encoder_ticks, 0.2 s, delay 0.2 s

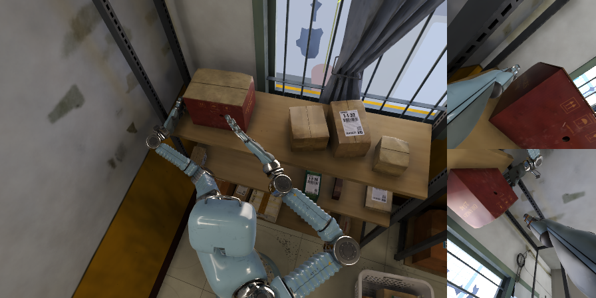R joints 86 15 -56 113 6 -28 -22, 324 344 746, 79 55 28, -59 80 7, 54, tips 55 141 60, 29 204 87, 5 218 91, -19 206 88, -45 176 76. L joints 6 41 117 93 68 -104 37, 136 691 543, 90 -44 -2, -43 -90 6, 54, tips 57 -140 60, 29 -204 87, 5 -218 91, -19 -206 88, -45 -175 76. Torso joints 561. Camera 54 -220 1683, 9 49 -87, 90 -42 -14
3022,2213,1416,3336,2119,1728,1794,54,55,141,60,29,204,87,5,218,91,-19,206,88,-45,176,76,2121,2518,3385,3103,2819,861,2469,54,57,-140,60,29,-204,87,5,-218,91,-19,-206,88,-45,-175,76,561

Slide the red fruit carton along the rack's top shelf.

3180,2221,1281,3267,2209,1835,1370,54,57,141,61,29,203,88,5,217,92,-19,206,87,-45,176,76,2121,2520,3385,3104,2820,859,2472,55,57,-140,60,29,-203,88,5,-217,92,-19,-206,87,-45,-175,76,560
